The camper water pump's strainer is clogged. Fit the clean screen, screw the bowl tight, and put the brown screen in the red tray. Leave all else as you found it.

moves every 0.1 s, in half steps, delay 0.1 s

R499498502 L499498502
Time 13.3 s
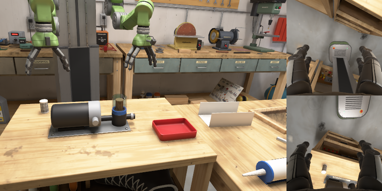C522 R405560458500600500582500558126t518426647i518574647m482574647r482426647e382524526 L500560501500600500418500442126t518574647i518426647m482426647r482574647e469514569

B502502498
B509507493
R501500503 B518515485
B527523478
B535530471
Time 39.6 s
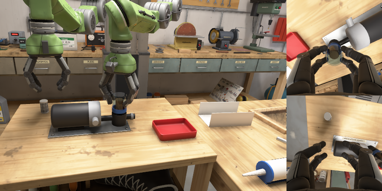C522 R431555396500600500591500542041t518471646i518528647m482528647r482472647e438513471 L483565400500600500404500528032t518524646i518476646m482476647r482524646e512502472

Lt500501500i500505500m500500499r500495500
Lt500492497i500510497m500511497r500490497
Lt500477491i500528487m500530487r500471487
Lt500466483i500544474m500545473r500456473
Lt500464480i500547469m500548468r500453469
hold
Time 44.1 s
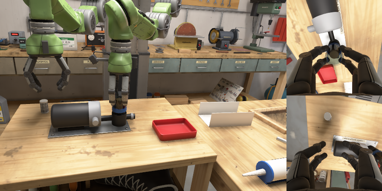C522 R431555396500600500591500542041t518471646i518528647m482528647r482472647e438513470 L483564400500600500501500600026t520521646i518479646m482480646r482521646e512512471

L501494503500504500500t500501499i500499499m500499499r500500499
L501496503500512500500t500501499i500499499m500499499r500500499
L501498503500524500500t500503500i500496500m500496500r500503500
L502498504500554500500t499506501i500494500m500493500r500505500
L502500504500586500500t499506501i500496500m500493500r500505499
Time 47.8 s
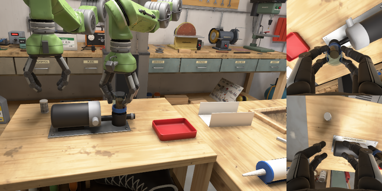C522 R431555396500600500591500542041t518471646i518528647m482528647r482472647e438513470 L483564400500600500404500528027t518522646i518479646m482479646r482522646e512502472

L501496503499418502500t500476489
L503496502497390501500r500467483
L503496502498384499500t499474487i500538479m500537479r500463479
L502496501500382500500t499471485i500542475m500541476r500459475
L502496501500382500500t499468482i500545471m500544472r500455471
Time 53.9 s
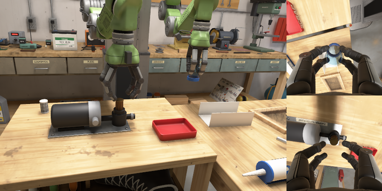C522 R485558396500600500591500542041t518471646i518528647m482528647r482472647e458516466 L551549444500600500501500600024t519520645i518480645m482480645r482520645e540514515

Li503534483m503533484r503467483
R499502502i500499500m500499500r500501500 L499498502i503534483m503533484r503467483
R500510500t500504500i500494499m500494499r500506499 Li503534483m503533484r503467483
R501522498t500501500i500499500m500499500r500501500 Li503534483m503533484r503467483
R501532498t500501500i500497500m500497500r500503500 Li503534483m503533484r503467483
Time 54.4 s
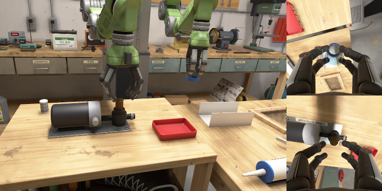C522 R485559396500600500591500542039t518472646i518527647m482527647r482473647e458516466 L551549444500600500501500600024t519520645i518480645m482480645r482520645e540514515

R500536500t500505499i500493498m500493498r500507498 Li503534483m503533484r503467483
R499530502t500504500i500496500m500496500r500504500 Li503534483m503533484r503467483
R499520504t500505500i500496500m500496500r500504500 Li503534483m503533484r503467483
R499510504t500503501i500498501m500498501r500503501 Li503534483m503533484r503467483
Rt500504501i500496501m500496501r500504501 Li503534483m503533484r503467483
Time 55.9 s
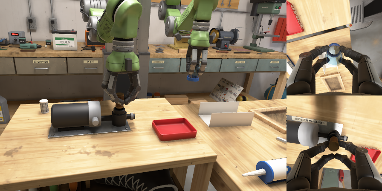C522 R486562396500600500591500542021t518481646i518518646m482507642r482493642e458518466 L551549444500600500501500600024t519520645i518480645m482480645r482520645e540514515

R560492492 Li504534483m504533484r504467483
R580502491 Li504534483m504533484r504467483
R594504488 Li504534483m504533484r504467483
R604504488 Li504534483m504533484r504467483
R604504488 Li504534483m504533484r504467483
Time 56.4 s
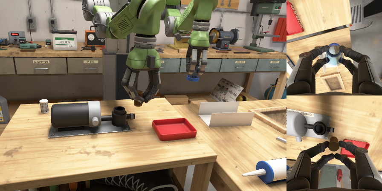C522 R503560393499600500591500542021t518481646i518518646m482507643r482493642e467513460 L551549444500600500501500600024t519520645i518480645m482480645r482520645e540514515

R596504490 Li504534483m504533484r504467483
R580512491 Li504534483m504533484r504467483
R560528492 Li504534483m504533484r504467483
R541542496 Li504534482m504533483r504467483
R519540501 Li504534482m504533483r504467483
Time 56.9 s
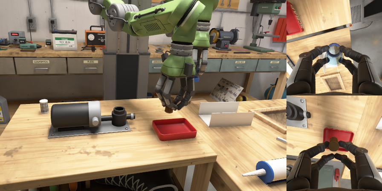C522 R526563390499600500591501542021t518481646i518518646m482507643r482493642e481506453 L551549444500600500501500600024t519520645i518480645m482480645r482520645e540514515

R504530501 Li504534483m504533484r504467483
Li504534483m504533484r504467483
Li504534482m504533484r504467483
R498498503 Li504534482m504533484r504467483
Li504534483m504533484r504467483
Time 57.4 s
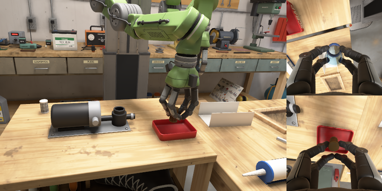C522 R528570389500600500591500542021t518481646i518518646m482507643r482493642e483506452 L551549444500600500501500600024t519520645i518480645m482480645r482520645e540514515

R498504503 Li504534483m504533484r504467483
R496512502 Li504534482m504533483r504467483
R496522502 Li504534482m504533484r504467483
R497528501 Li504534482m504533484r504467483
R497530501 Li504534483m504533484r504467483
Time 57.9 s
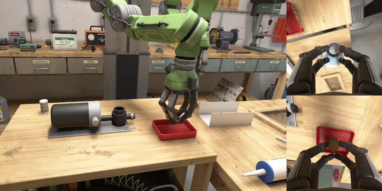C522 R528572390500600500591500542021t518481646i518518646m482507643r482493642e483506452 L551549444500600500501500600024t519520645i518480645m482480645r482520645e540514515

R499526502 Li504534483m504533484r504467483
R498520503t500505499i500492498m500499500r500501500 Li504534482m504533483r504467483
R498510503t500501500i500499500m500499500r500501500 Li504534482m504533484r504467483
Rt500499500i500501500m500501500r500499500 Li504534482m505533484r504467483
Rt500499500i500502500m500502500r500498500 Li504534482m505533484r505467483
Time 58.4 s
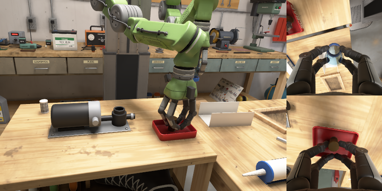C522 R528578389500600500591500542021t518480646i518518646m482507643r482493643e483507452 L551549444500600500501500600024t519520645i518480645m482480645r482520645e540514515

Rt500498500i500502500m500503500r500497500 Li504534482m505533483r505467483
Rt500497500i500502500m500503500r500497500 Li505534482m505533483r505467483
R499498502t500493500i500507500m500513502r500488502 Li505534482m505533484r505467483
Rt500493500i500508500m500516503r500484503 Li505534482m505533484r505467483
Ri500507500m500515503r500485503 Li505534482m505533484r505467483
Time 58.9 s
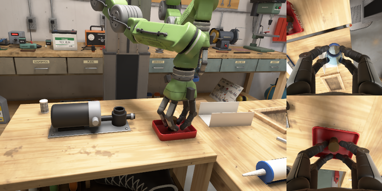C522 R528579389500600500591500542030t518476647i518522647m482512643r482488643e483507452 L551549444500600500501500600024t519520645i518480645m482480645r482520645e540514515

Rm500509502r500490502 Li505534482m505533484r505467483
Rm500505501 Li505534482m505533484r505467483
Li505534482m505533484r505467483
Rm500502500 Li505534482m505533484r505467483
Rr500499500 Li505534482m505533484r505467483
Li505534482m505533484r505467483
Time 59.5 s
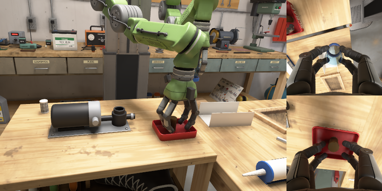C522 R528579389500600500591500542042t518471647i518529647m482529647r482472646e483507452 L551549444500600500501500600024t519520645i518480645m482480645r482520645e540514515

Li505534482m505533484r505467483
Li505534482m505533484r505467483
R498492503 Li505534482m505533484r505467483
R498480503 Li505534482m505533484r505467483
R498460503 Li505534482m505533484r505467483
R498440503 Li505534482m505533484r505467483
R496428502 Li505534482m505533484r505467483
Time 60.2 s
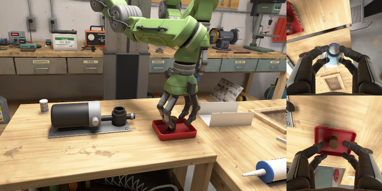C522 R528573389500600500591500542042t518471647i518529647m482529647r482471646e482507452 L551549444500600500501500600024t519520645i518480645m482480645r482520645e540514515

R491428503 Li505534482m505533484r505467483
R479442506 Li505534482m505533484r505467483
R459464511 Li505534482m505533484r505467483
R438482514 Li505534482m505533484r505467483
R417494517 Li505534482m505533484r505467483
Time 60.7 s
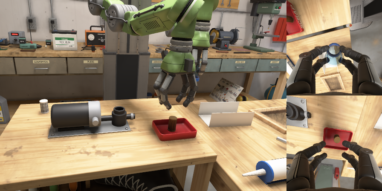C522 R523559391500600499591500542042t518471647i518529647m482529647r482471646e480507454 L551549444500600500501500600024t519520645i518480645m482480645r482520645e540514515

R403498519 Li505534482m505533484r505467483
R392500521 Li505534482m505533484r505467483
R388500524 Lt498479491i505534482m505533484r505467483
R386502523 Li505534482m505533484r505467483
R386502523 Li505534482m505533484r505467483
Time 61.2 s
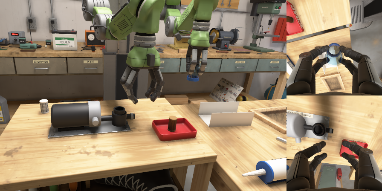C522 R497559396501600499591500542042t518471647i518529647m482529647r482471646e465516462 L551549444500600500501500600024t519520645i518480645m482480645r482520645e540514515

R389502522 Li505534482m505533484r505467483
R389500522 Li505534482m506533484r505467483
R389500522 Li505534482m506533484r505467483
R386500523 Li505534482m506533484r505467483
R388502524 Li505534482m506533484r506467483
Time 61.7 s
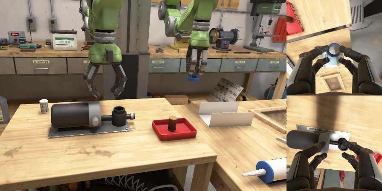C522 R470559401501600499591500542042t518471647i518529647m482529647r482471646e452520472 L551549444500600500501500600024t519520645i518480645m482480645r482520645e540514515

R388502524 Li505534482m506533484r506467483
R389502522 Li506534482m506533484r506467483
R389500522 Li506534482m506533484r506467483
R389500522 Lt498478491i506534482m506533484r506467483
R396500522 Li506534482m506533484r506467483
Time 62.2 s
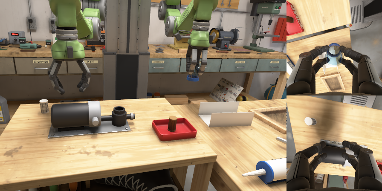C522 R441559407501600500591499542042t518471647i518529647m482529647r482471646e442520480 L551549444500600500501500600024t519520645i518480645m482480645r482520645e540514515

R406502522e478490514 Li506534482m506533484r506467483
R421512517e481496511 Li506534482m506533483r506467482
R442532512e487510508 Li506534482m506533483r506467482
R463546509 Li506534482m506533483r506467482
R484542506 Li506534482m506533483r506467482
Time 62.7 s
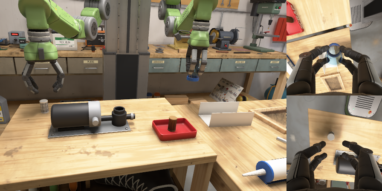C522 R421564411501600500591500542042t518471647i518529647m482529647r482471646e437520483 L551549444500600500501500600024t519520646i518480645m482480645r482520645e540514515

R496528502 Li506534482m506533483r506467482
R501514503 Li506534482m506533483r506466482
Li506534482m506533483r506466482
Li506534482m506533483r506467482
Li506534482m506533483r506467482
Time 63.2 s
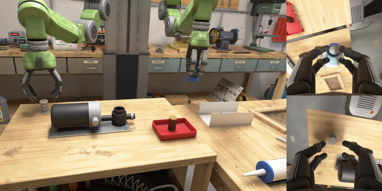C522 R420569411500600500591500542042t518471647i518529647m482529647r482471646e436523485 L551549444500600500501500600024t519520646i518480645m482480645r482520645e540514515

Li506534482m506533483r506467482
Li506534482m506533483r506466482
R500502500t500501500i500499500m500499500r500501500 Li506534482m506533483r506466482
R498512499t500504499i500493499m500494499r500506499 Li506534482m506533483r506467482
R497522498t500501500i500499500m500499500r500501500 Li506534482m506533483r506467482
R497534498t500504499i500495499m500495499r500505499 Li506534482m506533484r506467483
R497538501t500500501i500499500m500500501r500500501 Li506534482m506532484r506467483
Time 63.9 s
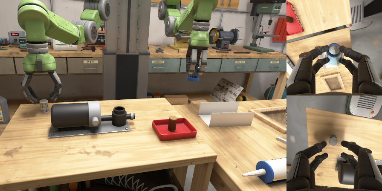C522 R419572410500600500591500542036t518473646i518525646m482526646r482474646e436524484 L551549444500600500501500600024t519520646i518480645m482480645r482520645e540514515

R501532503t500505500i500496500m500496500r500504500 Li506534482m506533483r506466482
R501520503i500496501m500496501r500504501 Li506534482m506533483r506466482
R502510501t500505500m500495500r500505500 Lt498478490i506534482m506533483r506467482
Rt500504500i500495500m500495500r500505500 Li506534482m506533484r506467483
Rt500504500m500495500r500504500 Li506534482m506532484r506467483
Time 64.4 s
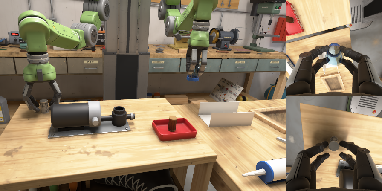C522 R419579410500600500591500542027t518478646i518521647m482522647r482479647e436527485 L551549444500600500501500600024t519520646i518480645m482480645r482520645e540514515

R501498503t500502500i500496499m500496499r500504499 Li506534482m506533483r506467482
Rt500505498i500491497m500492497r500507497 Li506534482m506533483r506467482
Rt500508497i500486495m500489496r500511496 Li506534482m506533483r506467482
R501492503m500490496r500510496 Li506534482m506533484r506467483
R501478503t500510497i500486496m500493498r500507498 Li506534482m506533484r506467483
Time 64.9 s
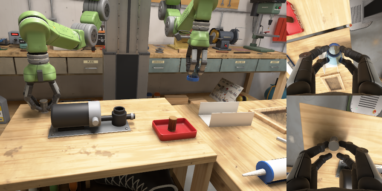C522 R419579410500600500591500542021t518481646i518518646m482512644r482488644e436527485 L551549444500600500501500600024t518520646i518480645m482480645r482520645e540514515

R501460503 Li506534482m506533483r506467482
R499438502 Li506534482m506533483r506467482
R502420501i500486495 Li506534482m506533484r506467483
R507410500 Li506534482m506532484r506467483
R520416499 Li506534482m506533484r506467483
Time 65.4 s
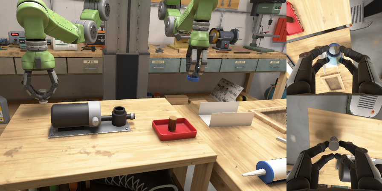C522 R419567410500600499591500542021t518481646i518518647m482507643r482493643e436522484 L551549444500600500501500600024t518520646i518480645m482480645r482520645e540514515

R543430493 Li506534482m506533483r506467482
R568452488 Li506534482m506533483r506467482
R586476483 Li506534482m506532484r506467483
R597492481 Li506534482m506532484r506467483
R605500479 Li506534482m506533484r506467483
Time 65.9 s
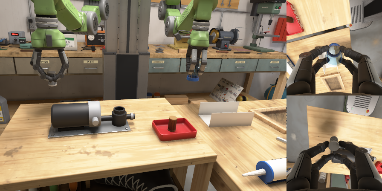C522 R432552407500600500591500542021t518481646i518518647m482507643r482493643e439514480 L551549444500600500501500600024t518520646i518480645m482480645r482520645e540514515

R608498479 Li506534482m506533484r506467483
R610500480 Li506534482m506533484r506467483
R610500480 Li506534482m506532484r506467483
R610500480 Li506534482m506532484r506467483
R604498481 Li506534482m506533484r506467483
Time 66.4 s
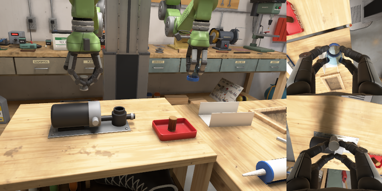C522 R459552401499600500591501542021t518481646i518518647m482507643r482493643e448515473 L551549444500600500501500600024t518520646i518480645m482480645r482520645e540514515

R596498482 Li506534482m506533484r506467483
R582502485 Li506534482m506532484r506467483
R564512487 Li506534482m506532484r506467483
R543524493 Li506534482m506532484r506467483
R521534497 Li506534482m506533484r506467483
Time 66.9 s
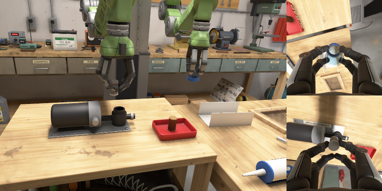C522 R482554396499600500591501542021t518481646i518518647m482507643r482493643e457515465 L551549444500600500501500600024t518520646i518480645m482480645r482520645e540514515

R507538500 Li506534482m506533484r506467483
R499536502 Li506534482m506532484r506467483
R499528502 Li506534482m506532484r506467483
Li506534482m506532484r506467483
Li506534482m506532484r506467483
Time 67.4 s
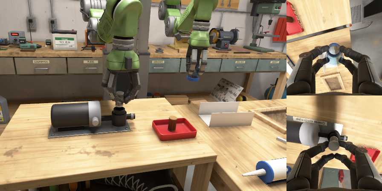C522 R485563396500600500591500542021t518481646i518518647m482507643r482493643e458520465 L551549444500600500501500600024t518520646i518480645m482480645r482520645e540514515

Li506534482m506532484r506467483
Li506534482m506532484r506467483
Li506534482m507532484r506467483
Li506534482m507532484r506467483
R498502503 Li506534482m507532484r506467483
R498508503 Li506534482m507532484r506467483
R499512502 Li506534482m507532484r506467483
R499514502 Li506534482m507532484r506467483
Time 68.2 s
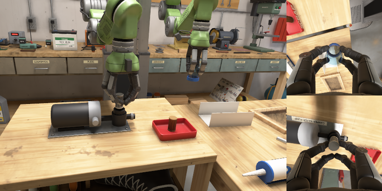C522 R485564396500600500591500542021t518481646i518518647m482507643r482493643e458521465 L551549444500600500501500600024t518520646i518480645m482480645r482520645e540514515

R501516503 Li506534482m507532484r506467483
R501514503 Li506534482m507532484r506467483
R499510502 Li506534482m507532484r507467483
R499506502 Li506534482m507532484r507467483
Li506534482m507532484r507467483
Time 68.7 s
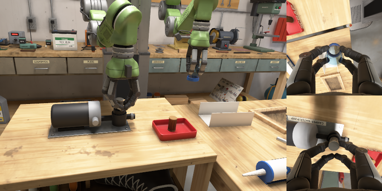C522 R485568396500600500591500542021t518481646i518518647m482507643r482493643e458523466 L551549444500600500501500600024t518520646i518480645m482480645r482520645e540514515

Li506534482m507532484r507467483
Li506534482m507532484r507467483
Rt500506498i500491497m500499499 Li506534482m507532484r507467483
Rt500501500i500498500m500499500r500501500 Li507534482m507532484r507467483
Rt500499500i500501500m500501500r500499500 Li507534482m507532484r507467483
Rt500499500i500502500m500502500r500498500 Li507534482m507532484r507467483
Rt500498500i500502500m500503500r500497500 Li507534482m507532484r507467483
Rt500498500i500502500m500503500r500497500 Li507534482m507532484r507467483
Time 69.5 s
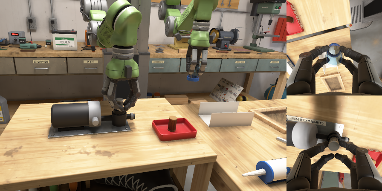C522 R485568396500600500591500542025t518479647i518520647m482508643r482492643e458523466 L551549444500600500501500600024t518520646i518480645m482480645r482520645e540514515

Rt500493500i500506500m500512502r500488502 Li507534482m507532484r507467482
Rt500492500i500508500m500517503r500484503 Li507534482m507532484r507467482
Rt500495500m500515503r500485503 Li507534482m507532484r507467483
Rm500510502r500490502 Li507534482m507532484r507467483
Li507534482m507532484r507467483
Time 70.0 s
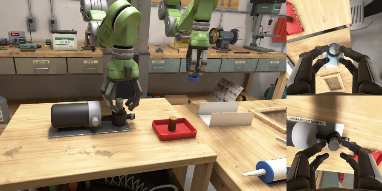C522 R485568396500600500591500542040t518471647i518528647m482525646r482475646e458523466 L551549444500600500501500600024t518520646i518480645m482480645r482520645e540514515

R499500502m500503500 Li507534482m507532484r507467482
Li507534482m507532484r507467482
Rr500499500 Li507534482m507532484r507467483
Li507534482m507532484r507467483
Li507534482m507532484r507467483
R498492503 L494498498i507534482m507532484r507467482
R499478504 L482498491i507534482m507532484r507467482
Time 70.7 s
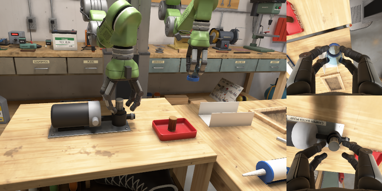C522 R485568396500600500591500542041t518471647i518529647m482529646r482471647e458523466 L551549444500600500501500600024t518520646i518480645m482480645r482520645e540514515

R499462502e503492495 L466500479i507534482m507532484r507467483e495492482
R497448501e503492492 L447500467i507534482m507532484r507467483e491486474
R489444502e502492489 L428498457t498476489i507536480m507535482r507464481e486484464
R471458507e501496491 L415498448t498472486i506540476m506539478r506460476e481482453
R449474512e493504496 L406498442t498469484i506543472m506542474r506457473e475482444
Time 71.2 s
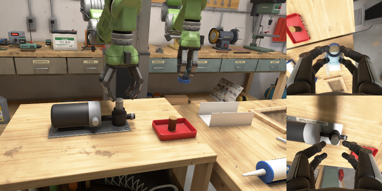C522 R484557396500600499591500542041t518471647i518529647m482529646r482471647e458521465 L538549436500600501501499600024t518520646i518480645m482480645r482520645e538512510

R425490515 L404498438t498468483i506545470m506544472r506455471
R407496520 L401496439i506545470m506544472r506455471
R397500525 L403498440i506545470m506544472r506455471
R392498524 L403498440i506545470m506544472r506455470
R388498524 L406498439i506545470m506544472r506455470
